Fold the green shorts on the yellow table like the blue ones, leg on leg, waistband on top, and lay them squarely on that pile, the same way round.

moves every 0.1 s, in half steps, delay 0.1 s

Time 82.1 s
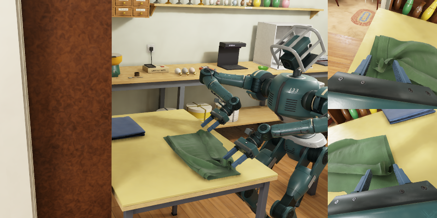C519 R564676700426560468460500592060e570622781 L579675601425557467459500591060e689622600

R507480501508500479500 L508482503507500482500
R502480499509500476500 L503482501510500478500
R500480496511500476500 L498480501511500476500
R498478495513500475500 L494478501510500474500
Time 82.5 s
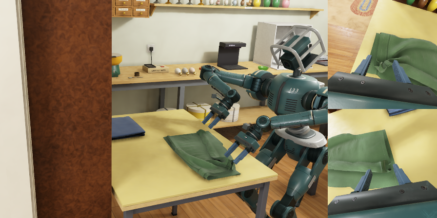C519 R565671700437573472460500592060e571617784 L580671602434570471459500591060e687614601

R494478492512500473500 L491478500510500474500
R489476490510500474500 L487476499512500473500
R485474487510500474500 L484476498513500475500
R485476485509500476500 L481476497510500478500
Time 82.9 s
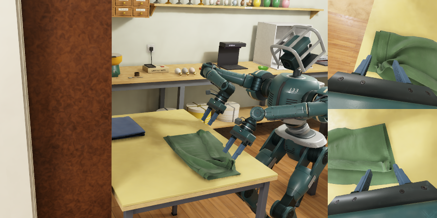C519 R563666698452585479460500592060e571613783 L578666602449583477460500592060e681609605

R485480487508500479500 L481480497509500481500
R489484490506500484500 L484484498506500484500
R492490492504500489500 L488490498504500489500
R496494495
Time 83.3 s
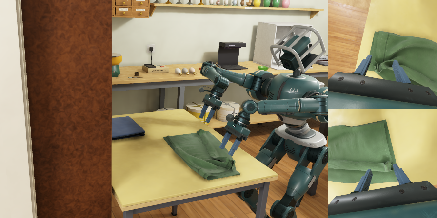C519 R560662696465592484460500592060e571611780 L574662602460590483460500592060e672608610

hold
L500498500
hold
hold
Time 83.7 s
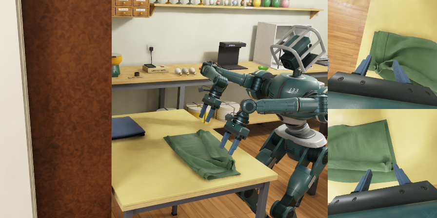C519 R560662695466593485460500592060e571611779 L574662602461591483460500592060e670608611

hold
R500502500
R498502501
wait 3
R493504499503500497496 L497504497500500500496
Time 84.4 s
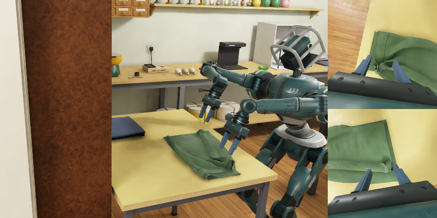C519 R560662696465593485460500592060e571611779 L574662602461591483460500592060e670608611

R485508496504500494487 L491508493500500500487
R475514493504500489500 L484514489
R468518492506500484485 L480516489499500498484
R461522491507498482500e496504476 L477522486
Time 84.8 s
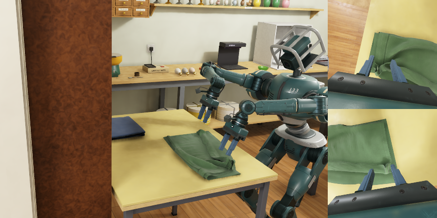C519 R557664695470594487460500592047e571612778 L572664600461591483460500592047e668610612

R460526489508498479483 L476526484502500499483
R463528490510500478500 L478526484
R470528491510500478483 L481526486500500500484
R478528494510500478500 L485526491499500498500
